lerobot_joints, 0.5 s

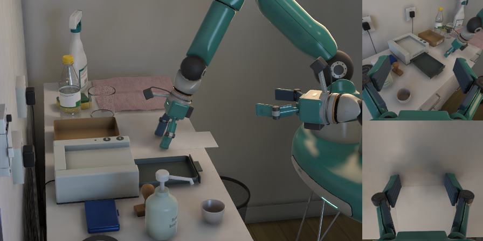R joints 20 33 115 105 -14 57, 511 -354 13, 36 -6 -93, -17 -99 0, 70. L joints 3 3 147 111 51 16, 428 63 297, 60 -79 -15, -80 -61 -2, 96. Torso joints 520. Camera 1052 1075 804, -35 -83 -43, -93 37 4
{"right_j1.pos": 20.4, "right_j2.pos": 32.5, "right_j3.pos": 115.2, "right_j4.pos": 104.9, "right_j5.pos": -13.6, "right_j6.pos": 56.7, "right_grip.pos": 73, "left_j1.pos": 3.4, "left_j2.pos": 3.2, "left_j3.pos": 146.6, "left_j4.pos": 111.2, "left_j5.pos": 50.7, "left_j6.pos": 16.4, "left_grip.pos": 100, "t1.pos": 519.7}

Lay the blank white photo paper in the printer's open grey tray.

{"right_j1.pos": 22.2, "right_j2.pos": 28.5, "right_j3.pos": 118.5, "right_j4.pos": 100.0, "right_j5.pos": -7.6, "right_j6.pos": 48.7, "right_grip.pos": 68, "left_j1.pos": 3.3, "left_j2.pos": 3.2, "left_j3.pos": 146.6, "left_j4.pos": 111.2, "left_j5.pos": 50.7, "left_j6.pos": 16.4, "left_grip.pos": 100, "t1.pos": 519.6}
